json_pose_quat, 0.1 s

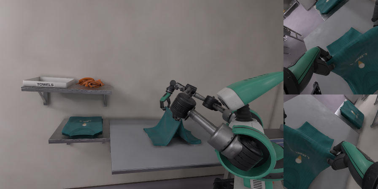R 610 -276 1012, -28 -18 -94, 65 69 -32, 3, tips 16 41 122, 19 59 125, 5 59 124, -12 56 122, -28 57 109. L 455 -129 1012, -16 -29 -94, -70 -64 32, 3, tips 17 -40 123, 22 -59 125, 4 -58 125, -13 -53 122, -28 -55 109. Base. Camera 137 896 1354, 52 -83 -19, -84 -54 9
{"right": {"position": [0.610, -0.276, 1.012], "rotation": [0.097, -0.371, -0.913, 0.136], "gripper": 0.003, "thumb": [0.016, 0.041, 0.122], "index": [0.019, 0.059, 0.125], "middle": [0.005, 0.059, 0.124], "ring": [-0.012, 0.056, 0.122], "little": [-0.028, 0.057, 0.109]}, "left": {"position": [0.455, -0.129, 1.012], "rotation": [0.166, 0.906, -0.389, -0.020], "gripper": 0.003, "thumb": [0.017, -0.040, 0.123], "index": [0.022, -0.059, 0.125], "middle": [0.004, -0.058, 0.125], "ring": [-0.013, -0.053, 0.122], "little": [-0.028, -0.055, 0.109]}, "base": [0.000, 0.000, 0.000]}

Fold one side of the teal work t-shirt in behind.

{"right": {"position": [0.610, -0.275, 1.017], "rotation": [0.100, -0.371, -0.913, 0.139], "gripper": 0.000, "thumb": [0.019, 0.068, 0.108], "index": [0.020, 0.042, 0.118], "middle": [0.005, 0.053, 0.121], "ring": [-0.012, 0.055, 0.122]}, "left": {"position": [0.455, -0.128, 1.017], "rotation": [0.167, 0.906, -0.389, -0.019], "gripper": 0.000, "thumb": [0.019, -0.068, 0.108], "index": [0.020, -0.042, 0.118], "middle": [0.004, -0.049, 0.121], "ring": [-0.012, -0.053, 0.122]}}
